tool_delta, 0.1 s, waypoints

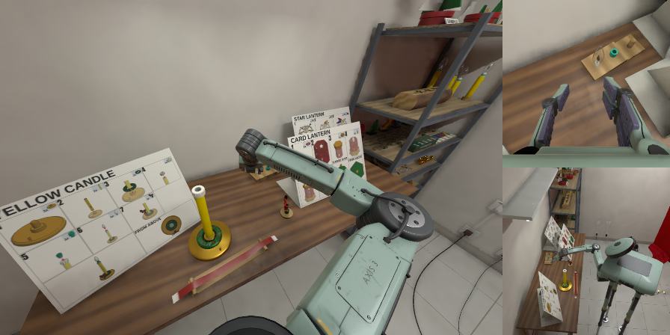R 0 427 577, 0 79 61, 100 1 -2, 58. Base. Camera 1342, 0 59 81, 100 0 0

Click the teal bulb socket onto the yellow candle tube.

R508504503497498505492 B500501500
